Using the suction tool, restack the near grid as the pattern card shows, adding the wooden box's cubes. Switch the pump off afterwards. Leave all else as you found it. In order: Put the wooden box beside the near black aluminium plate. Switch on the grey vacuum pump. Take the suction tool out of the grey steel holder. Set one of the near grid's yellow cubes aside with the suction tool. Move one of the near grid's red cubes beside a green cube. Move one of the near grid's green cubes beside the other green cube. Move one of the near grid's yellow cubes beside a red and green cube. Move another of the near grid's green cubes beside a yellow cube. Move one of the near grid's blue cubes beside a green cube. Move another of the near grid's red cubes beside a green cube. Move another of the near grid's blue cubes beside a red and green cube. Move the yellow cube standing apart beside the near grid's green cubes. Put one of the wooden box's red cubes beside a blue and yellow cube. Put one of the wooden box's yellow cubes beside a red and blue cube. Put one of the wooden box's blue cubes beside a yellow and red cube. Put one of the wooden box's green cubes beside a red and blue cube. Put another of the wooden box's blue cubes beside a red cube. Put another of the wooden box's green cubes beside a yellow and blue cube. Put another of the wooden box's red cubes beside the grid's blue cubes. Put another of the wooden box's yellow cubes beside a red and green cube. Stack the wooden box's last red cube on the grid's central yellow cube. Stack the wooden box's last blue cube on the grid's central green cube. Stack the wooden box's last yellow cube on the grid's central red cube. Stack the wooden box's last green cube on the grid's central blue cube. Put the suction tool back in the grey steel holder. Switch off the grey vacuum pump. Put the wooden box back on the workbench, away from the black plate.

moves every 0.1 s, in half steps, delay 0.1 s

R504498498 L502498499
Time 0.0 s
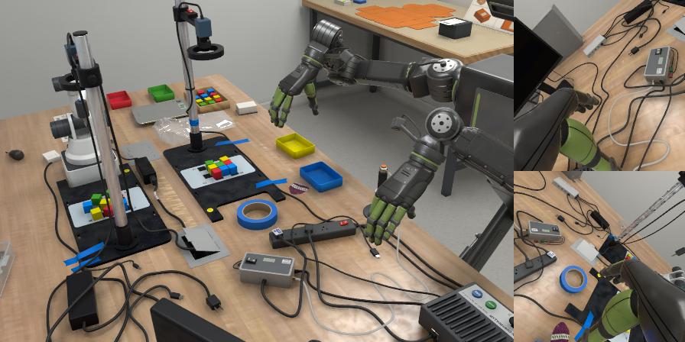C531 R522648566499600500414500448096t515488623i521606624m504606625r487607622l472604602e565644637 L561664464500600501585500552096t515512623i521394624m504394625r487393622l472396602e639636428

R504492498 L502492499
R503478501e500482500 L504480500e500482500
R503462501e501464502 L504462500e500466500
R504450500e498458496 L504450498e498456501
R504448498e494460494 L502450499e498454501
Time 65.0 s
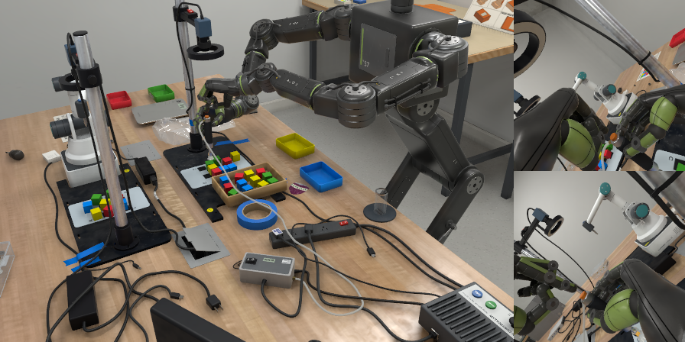C531 R456669607491499400401495509018t514528625i521561625m503560625r487559622l472557609e506635712 L457656603444583503577553465000t521456580i518453624m506456574r490460566l478461560e556630538

hold
hold
R504514495501500497500 L504516495
R505530497 L507532496
R505532497499500498500 L505532497
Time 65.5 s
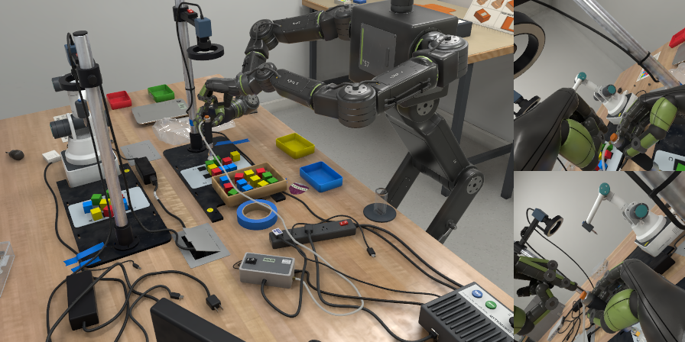C531 R456670607491500400401495509018t514528625i521561625m503560625r487559622l472557609e506636712 L458657604444583502577553465000t521456580i518452625m506456574r490460566l478461560e556631538

R504524498 L504522500498500501500
R504514500 L503514501
R503506501t500515496 L503508501
R502496499 L504496498
R504486498 L504484498
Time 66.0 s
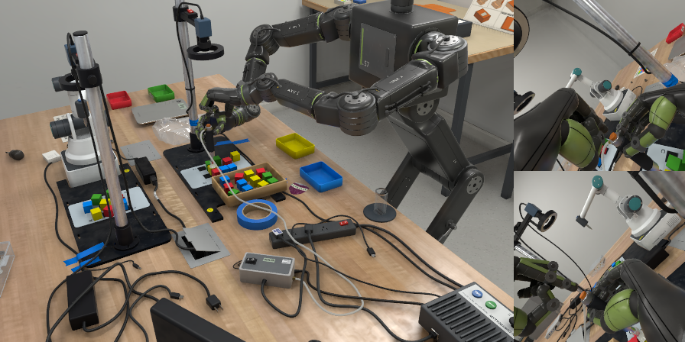C531 R456676607491499400401496509018t515528625i521561625m503560625r487559622l472557609e506639710 L458664603444583502577553465000t521456580i518452625m506456574r490460566l478461560e557636538

R502472499 L502472499
R504462503 L504464503
R514460513e504478520 L514460513
R523464526500504500500e509476529 L522464524
R525482530 L525482530
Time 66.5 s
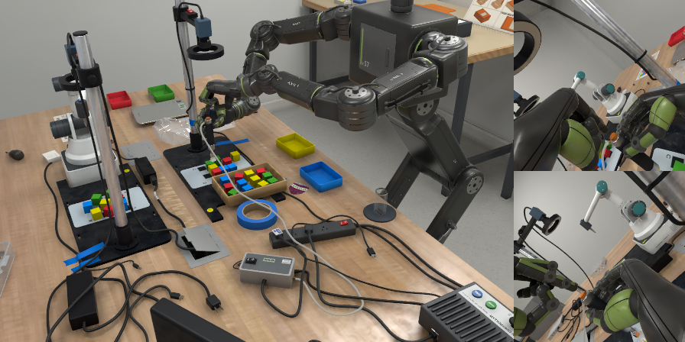C531 R458669609490499400401496510018t515528625i521561625m503560625r487559622l472557609e507634715 L459656605444583502577553465000t521456580i518452625m506456574r490460566l478461560e556631538

R523502526500502500500 L522500529e494500510
R513506516 L513506516
hold
L504500498
hold
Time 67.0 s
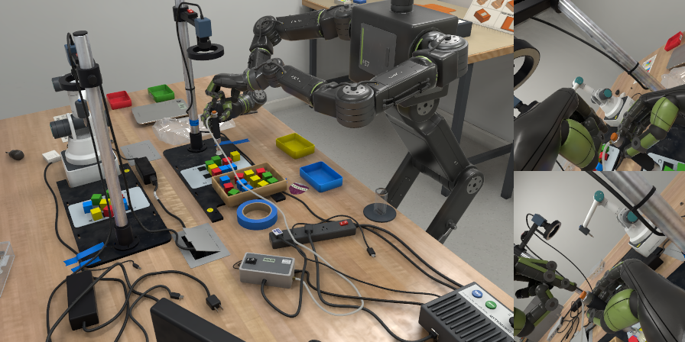C531 R461669614488499401401497512018t515528625i521561625m503560625r487559622l472557609e509634719 L463656610444583502577553465000t521456580i518452625m506456574r490460566l478461560e555631539

hold
hold
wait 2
L504498500
hold
hold
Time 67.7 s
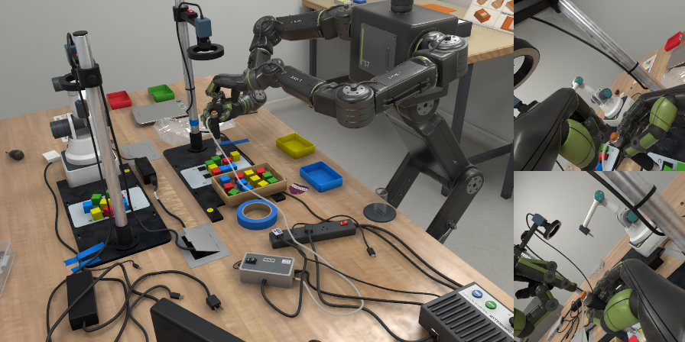C531 R461669614488499401401497512018t515528625i521561625m503560625r487559622l472557609e509634719 L463656610444583502577553465000t521456580i518452625m506456574r490460566l478461560e555631539

hold
R505496502502502504500i500495499 L504496500
R507496505505502504500 L505496502502500499500
R506498503 L505500502
R504500500 L504504500
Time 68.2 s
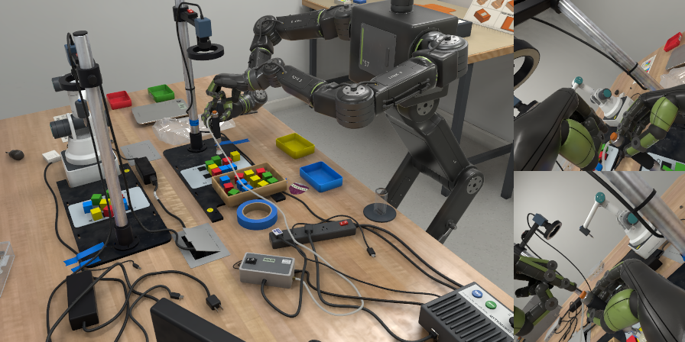C531 R462669615487501401401495513018t515528625i521561626m503560625r487559622l472557609e509634719 L463656611444583502577553465000t521456580i518452625m506456574r490460566l478461560e555631539

R504506498 L504508498
R504510498 L502510499
R504506498 L502508499
hold
hold
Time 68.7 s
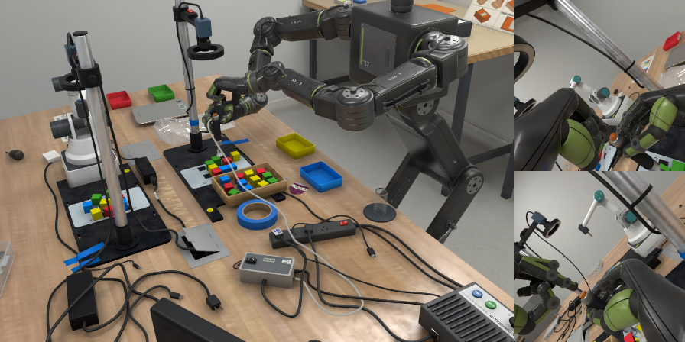C531 R462671614488501401401495512018t515528625i521561626m503560625r487559622l472557609e509635719 L463658611444583502577553465000t521456580i518452625m506456574r490460566l478461560e556633539

hold
R502490499 L504486498
R498484496498500501500 L502478495
R487484480 L490484478
R478492464 L478492464
R480496463 L478496464
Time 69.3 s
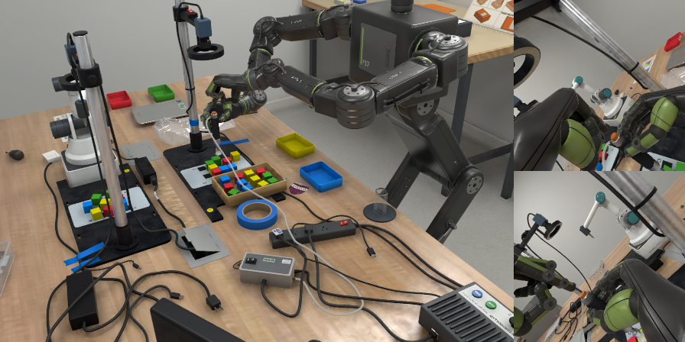C531 R460669613487500401401494513018t515528625i521561626m503560625r487559622l472557609e509635717 L462656609444583502577553465000t521456580i518452625m506456574r490460566l478461560e556631538

R487498475 L486498474
R494498489 L496498489
L502498499499502503500
hold
L504498498500500500500
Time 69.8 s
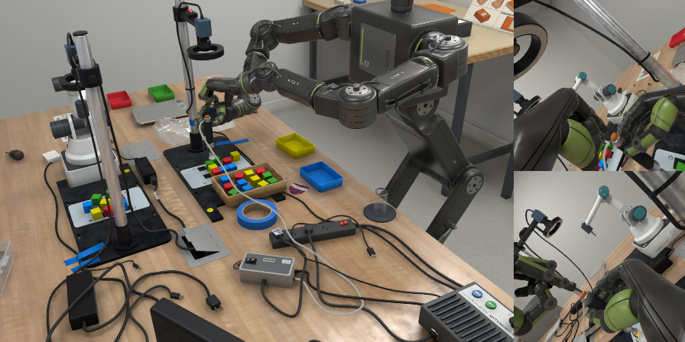C531 R457669607488500401401494512018t515528625i521561626m503560625r487559622l472557609e506636713 L458656604444583503577553464000t521456580i518452625m506456574r490460566l478461560e557631537

hold
hold
hold
hold
R504512500 L504514500
R504528498498498501500e497514486 L504530503
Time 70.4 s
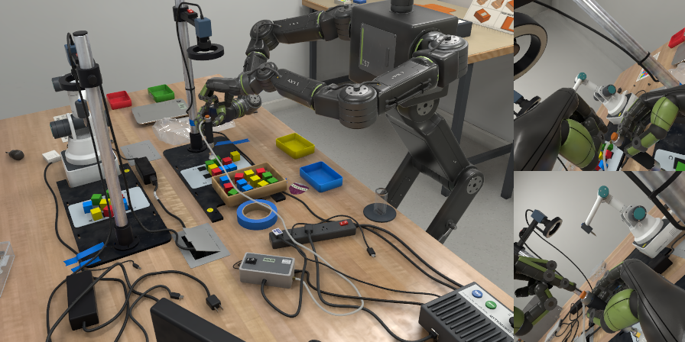C531 R457669607488500401401494512018t515528625i521561626m503560625r487559622l472557609e506637712 L458656603444583502577553464000t521456580i518452625m506456574r490460566l478461560e557631537

R504530498e496514484 L503532501
R502524499 L504526498
R504516500 L504518498
R503506501 L504508500e497500504
R502496499 L503494501
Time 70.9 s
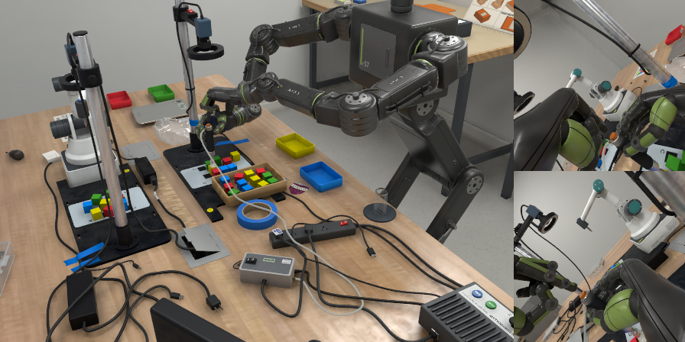C531 R457676607488499401401494512018t515528625i521561626m503560625r487559622l472557609e506639710 L458664603444583502577553465000t521456580i518452625m506456574r490460566l478461560e557636538

R504486498 L502484499
R502472499 L504472498
R504460503 L505462502
R512458514501502502500 L512458514
R521464525501504502500 L522464527
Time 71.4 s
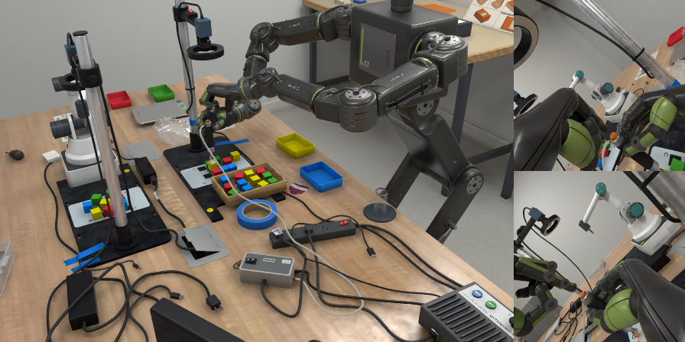C531 R457670608488500401401494512018t515528625i521561626m503560625r487559622l472557609e507636713 L459658604444583503577553465000t521456580i518452625m506456574r490460566l478461560e556631537

R523482530500504500500 L524482532
R522500527 L522502527
R513506516500502500500 L513506516
R506500503
hold
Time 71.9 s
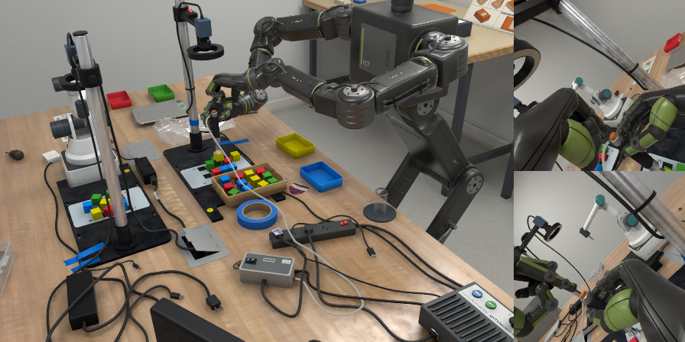C531 R461668615485500401401494515018t515528625i521561626m503560625r487559622l472557609e509635719 L463655611444583502577553464000t521456580i518452625m506456574r490460566l478461560e555632539

hold
hold
hold
R502502499 L502502499500498500500
R502506499500498500500 L502508499
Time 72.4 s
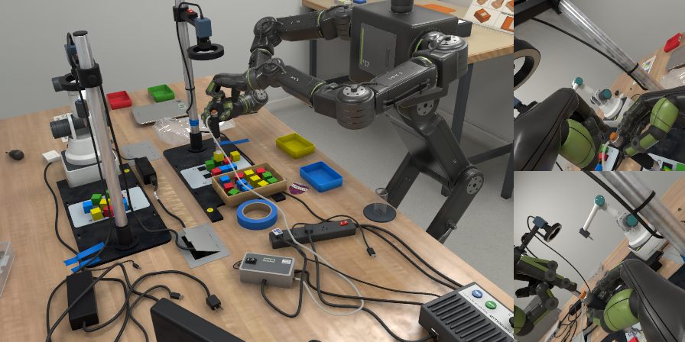C531 R461669614485500401401494515018t515528625i521561626m503560625r487559622l472557609e509635719 L463656611444583502577553465000t521456580i518452625m506456574r490460566l478461560e555632539

R502508499e495500491 L502512499
R502510499 L504512498
hold
hold
hold
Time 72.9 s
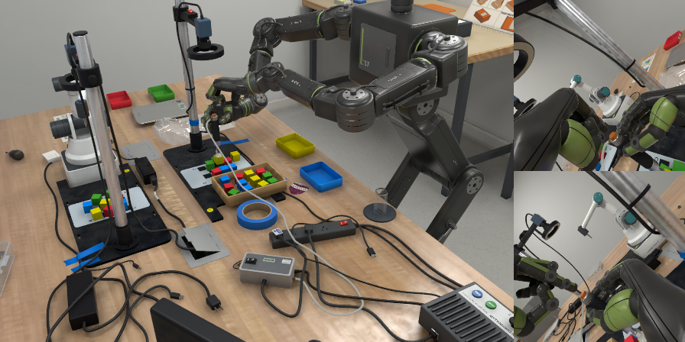C531 R461671614486500401401494514018t515528625i521561626m503560625r487559622l472557609e509635718 L463658610444583502577553465000t521456580i518452625m506456574r490460566l478461560e556634540

hold
hold
R502498499
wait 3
R504506498 L504510498
R504514498499502503500 L504522498e501508502
R504518500 L503528501
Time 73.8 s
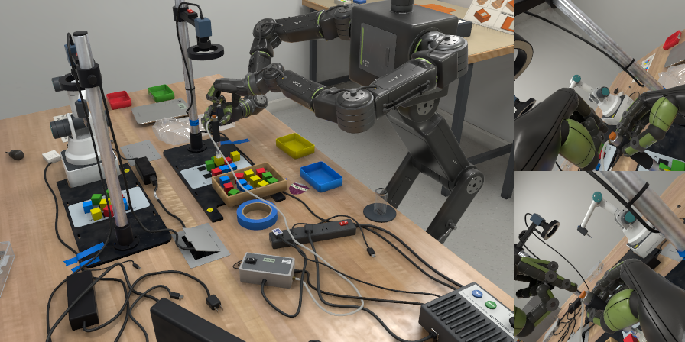C531 R461673614485500401401494515018t515528625i521561626m503560625r487559622l472557609e509637717 L463661610444583502577553465000t521456580i518452625m506456574r490460566l478461560e556635540

R505516502500500500500 L503526501
R505512502 L505520502
R503504501 L504512500
L504510500
L502510499
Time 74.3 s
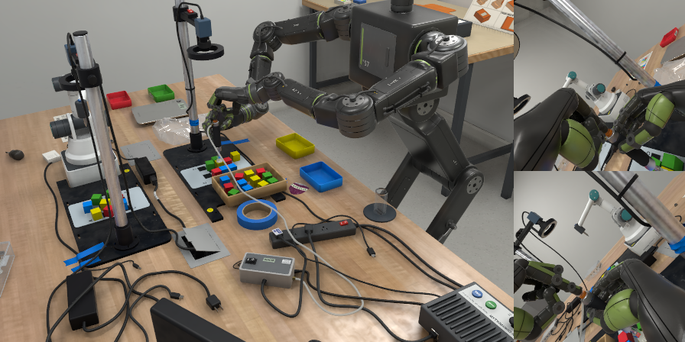C531 R462676615485499401401494515018t515528625i521561626m503560625r487559622l472557609e509638716 L463666611444583502577553465000t521456580i518452625m506456574r490460566l478461560e556638540

L502506499
Li499500500
R504490498 L504494498
R504484498 L504486498
R502476499 L502480499
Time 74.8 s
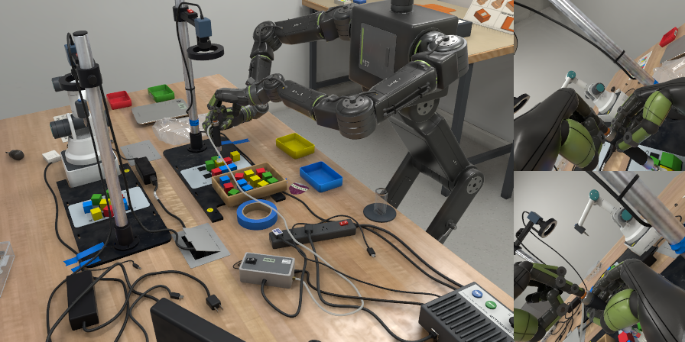C531 R462675614486500401401494514018t515528625i521562626m503560626r487559622l472557609e509638717 L463666611444583502577553465000t521456580i517452625m506456574r490460566l478461560e556639540

R502474499 L502476499
R502470499 L504464500
R499470498t498514496m501494498r500497499 L499454498
R483480498 L482460496
R469492497 L467472498
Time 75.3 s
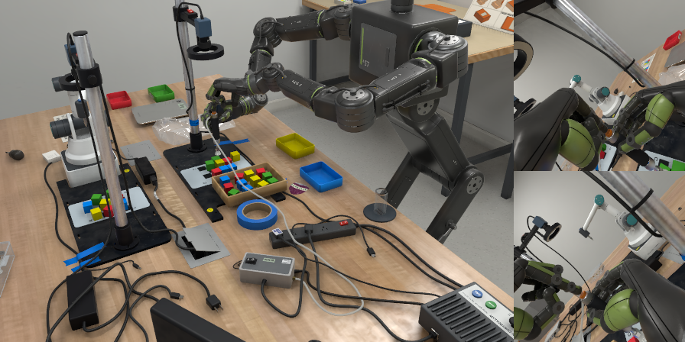C531 R460669614485499401401494515018t515528625i521561626m504561626r487559622l472557609e509635718 L461657610444583502577553465000t521456580i517452625m506456574r490460566l478461560e555633540

R468498495 L467486498e488480516
R476500497e491494487 L477496496
R490498499e493492492 L491496496
Re498498496
hold
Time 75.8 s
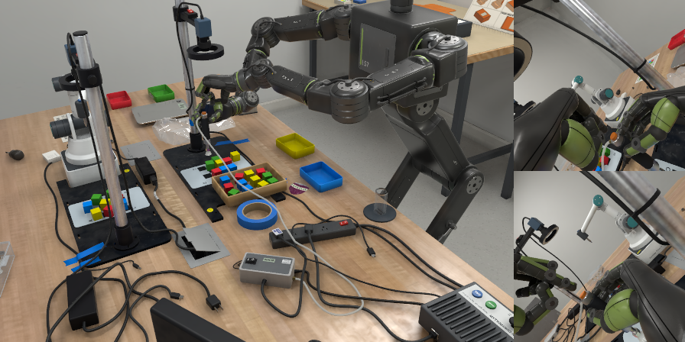C531 R454669614486499401401494514018t515528625i521561626m504561626r487559622l472557609e508634716 L455656610444583502577553465000t521456580i517452625m506456574r490460566l478461560e553630543

hold
L502500499
hold
R502498499
R502510499 L503510501500502500500
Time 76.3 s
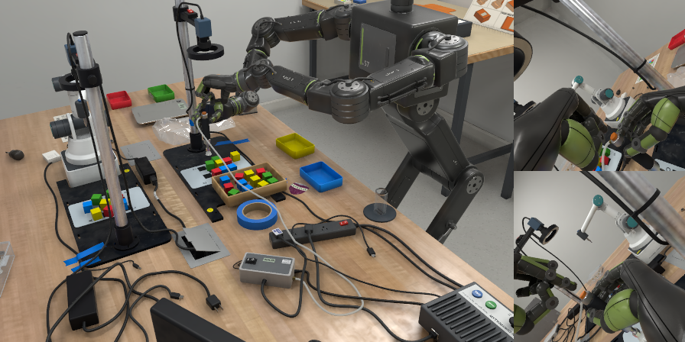C531 R454669614485499401401494515018t515528625i521561626m504561626r487559622l472557609e508634716 L455656610444583502577553465000t521456580i517452625m506456574r490460566l478461560e553630543

R502526499502498499500 L503528501
R502532499 L503534501
R502526499500500500500 L504526498
R504518500 L504516498
R504508500 L504510498
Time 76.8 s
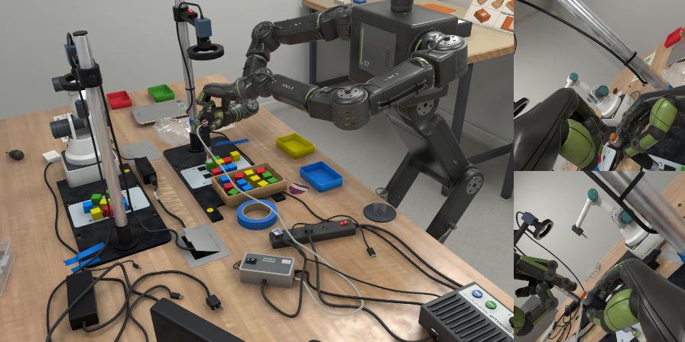C531 R454676614486500401401494514018t515528625i521561626m504561626r487559622l472557609e507638714 L455664610444583502577553464000t521456580i517452625m506456574r490460566l478461560e554635544

R504498498 L504498500
R502490499 L502488499
R502476499 L501474497
R502462499 L502462499
R504458498500498500500 L504460498
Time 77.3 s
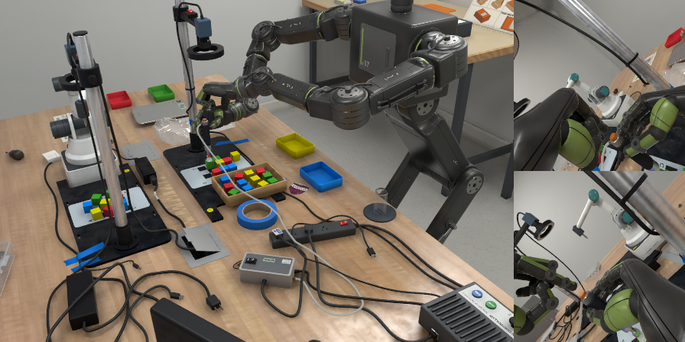C531 R454672614486500401401494514018t515528625i521561626m504561626r487559622l472557609e508636715 L455659610444583502577553464000t521456580i517452625m506456574r490460566l478461560e553633544

R503460496500494500500 L504464495e497468495
R502478492500488500500e496486500 L507478492e498478496
R502496487498482501500 L507496487
R500504488500482500500 L505504488
R501504493503488501500 L504502491
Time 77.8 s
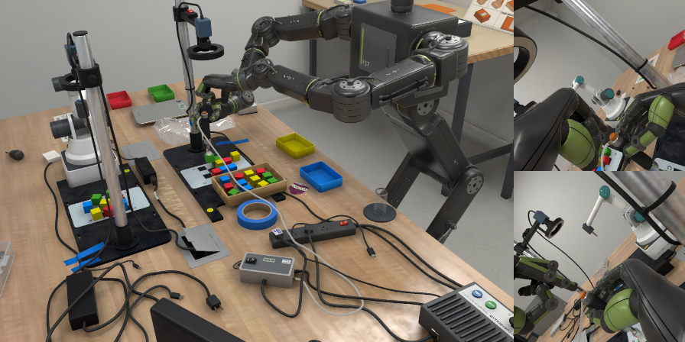C531 R454669612498500400400495502018t515528625i521561626m504561626r487559622l472557609e507634715 L456656608444583502577553464000t521456580i517452625m506456574r490460566l478461560e554629541

R503498496501494502500 L504500495
hold
hold
hold
R504500498500502500500 L502500499
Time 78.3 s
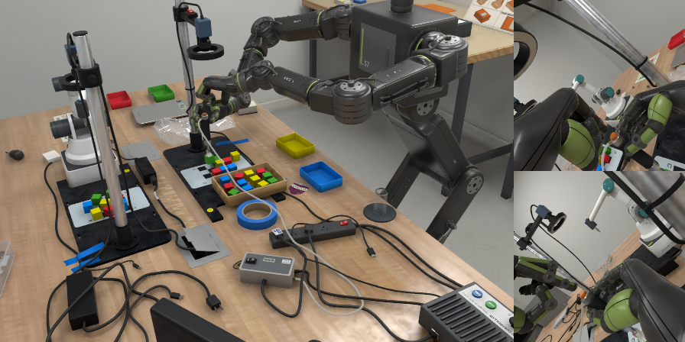C531 R454669611501500400400494499018t515528625i521561626m504561626r487559622l472557609e507634715 L456656608444583502577553464000t521456580i517452625m506456574r490460566l478461560e554629541

R504504498499504498500 L502506499
R504512498 L502518499
R504520498 L504530500
R507526501 L507534501
R510524501 L510532501
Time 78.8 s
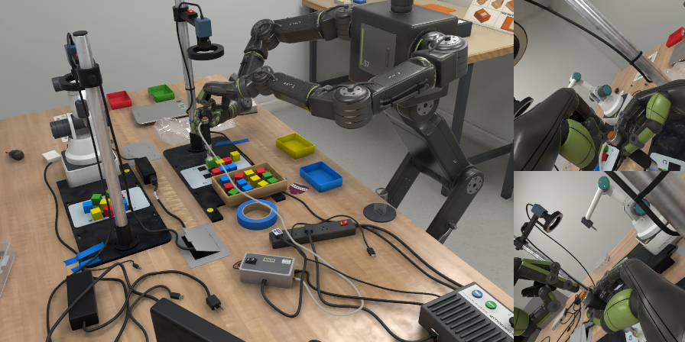C531 R454674611499500400400495501018t515528625i521561626m504561626r487559622l472557609e507637714 L456662608444583502577553464000t521456580i517452625m506456574r490460566l478461560e555634542

R507514501 L508522502
R504506500 L505514502
L504510498
L504510498
L504506498
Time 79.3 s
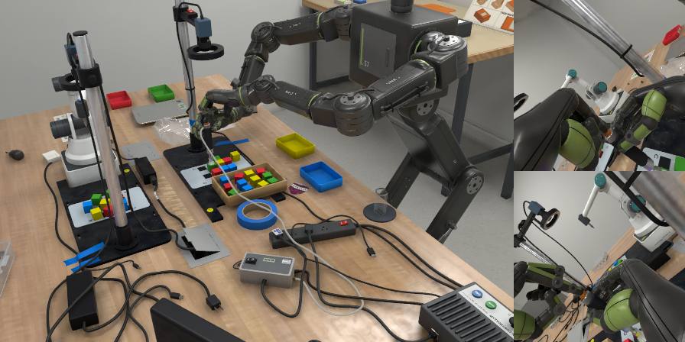C531 R455676611499500400400495501018t515528625i521561626m504561626r487559622l472557609e507638713 L457667608444583502577553464000t521456580i517452625m506456574r490460566l478461560e555638542

Li500501500
R502490499 L502494499
R502484499 L502486499
R502476499 L502480499
R504472500 L504476498
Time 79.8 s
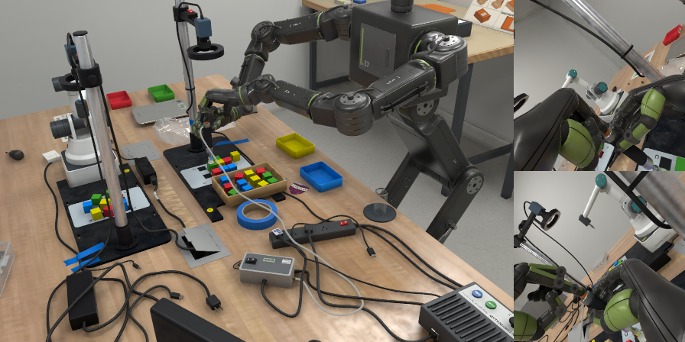C531 R455674611499500400400495501018t515528625i521561626m504561626r487559622l472557609e507637714 L457665608444583502577553464000t521456580i517452625m506456574r490460566l478461560e555637542

R504470500 L504464498e493472499
R507468496 L507454496i500501500e494462494
R528478480e495490496 L528460480
R550490466 L550472466
R552498462501498502500 L551484463i500499500
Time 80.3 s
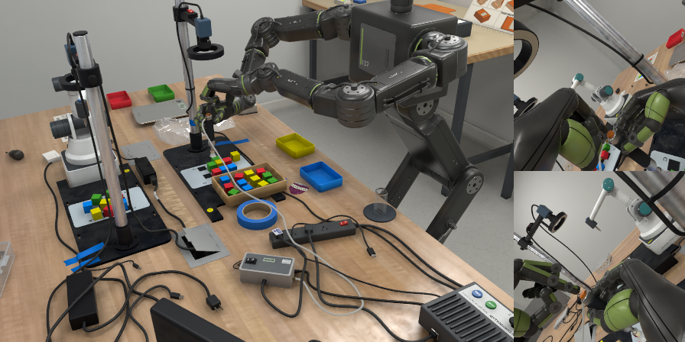C531 R459669609499500400400495501018t515528625i521561626m504561626r487559622l472557609e507634715 L460657605444583502577553464000t521456580i517453624m506456574r490460566l478461560e556631538

R541500471 L539496472
R520500487 L522500486
R506498499 Li500498501
Li500498501
hold
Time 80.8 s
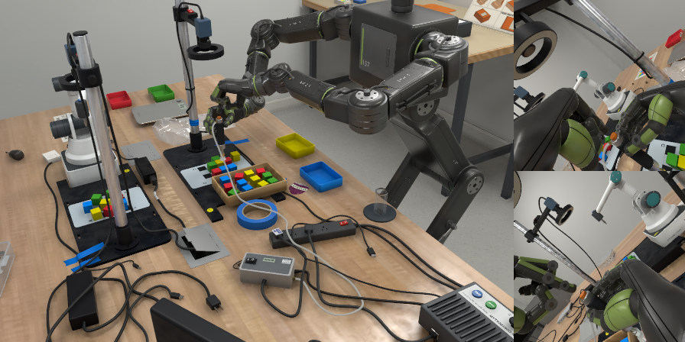C531 R465669604500500400400494500018t515528625i521561626m504561626r487559622l472557609e507636713 L467656600444583502577553464000t521456580i518454624m506456574r490460566l478461560e561631531

hold
R504512495t500514496m500493497 L504512498500498500500
R504528495499500498500 L504528498
R502532499 L504532500
R503524501 L503524501
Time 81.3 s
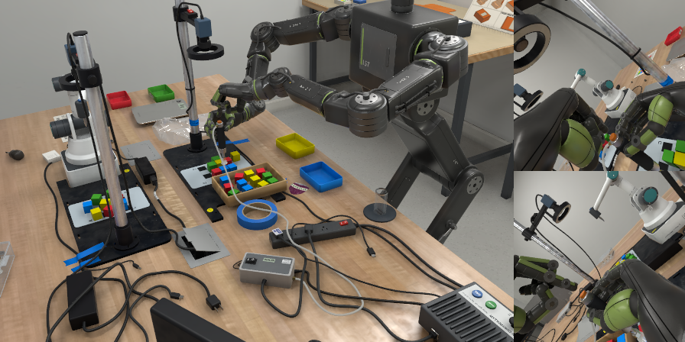C531 R465674604500500400400495500018t515528625i521561626m504560626r487559622l472557609e506639712 L467661600444583502577553465000t521456580i518453624m506456574r490460566l478461560e562635531

R503516501 L503518501
R504508498 L504508498
R504496498 L504498498
R502488499e496486502 L504486498
R502472499 L502470499
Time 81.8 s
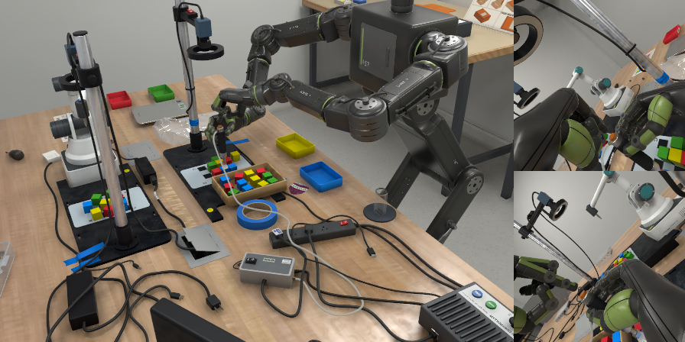C531 R465675604500500400400495500018t516528625i521561626m504560626r487559622l472557609e506639711 L467663601444583502577553465000t521456580i518453624m506456574r490460566l478461560e562636531

R500460500 L500462500
R489458504 L489458504e486464508
R470464507 L473462508
R446478514500504500500t498514496i500494498r501497499 L445480512
R430496518 L429498516
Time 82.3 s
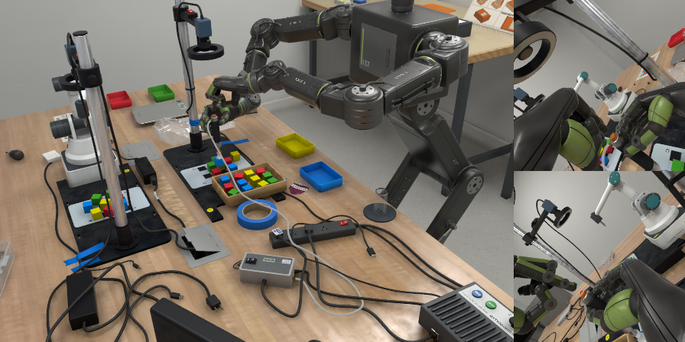C531 R458667606498500400400495502018t516528625i521561626m504560626r487559622l472557609e506635713 L460654602444583502577553465000t521456580i518453624m506456574r490460566l478461560e557629536

R441504514500502500500 L441504514
R464506508 L464506508
R486502503501502502500 L486502503
hold
R504496498500502500500
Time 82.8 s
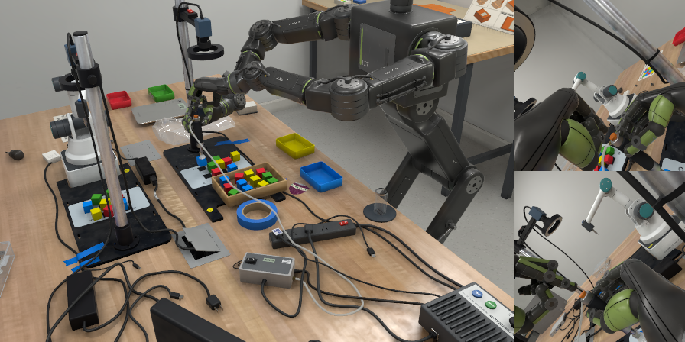C531 R448668608497500400400495503018t515528625i521561626m504560626r488558622l472557609e505635711 L450656605444583502578553465000t521456580i518452624m506456574r490460566l478461560e553628543

hold
hold
R503498501
hold
hold
hold
